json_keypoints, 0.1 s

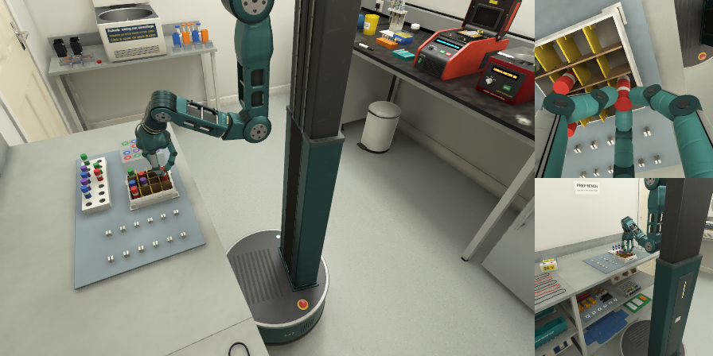R 367 -18 93, 0 -1 -100, -77 64 0, 13, tips 0 -16 152, 13 7 152, -13 7 153. Base. Camera 238 793 705, -19 -73 -65, -97 25 0
{"arm": {"points": [367.5, -16.7, 213.4, 380.3, -28.2, 93.5, 354.5, -7.0, 93.4], "thumb": [0.0, -15.8, 152.2], "index": [12.7, 7.3, 152.2], "middle": [-12.6, 7.3, 152.5]}, "base": [0.0, 0.0, 0.000]}

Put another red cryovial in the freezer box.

{"arm": {"points": [367.2, -16.8, 195.2, 375.6, -24.2, 75.3, 359.7, -11.1, 75.1], "thumb": [0.0, -9.0, 149.5], "index": [6.5, 3.2, 149.1], "middle": [-5.5, 1.7, 148.5]}}
